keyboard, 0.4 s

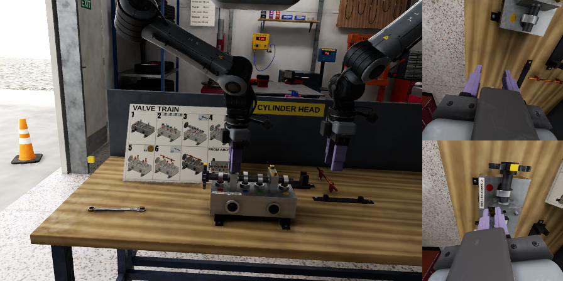R 83 337 881, 0 100 1, -22 0 98, 12. L 350 294 827, 0 100 0, 5 0 100, 46. Base. Camera 495, 1 28 96, 100 -4 0

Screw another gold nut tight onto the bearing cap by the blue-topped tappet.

R> s1 e47 x12
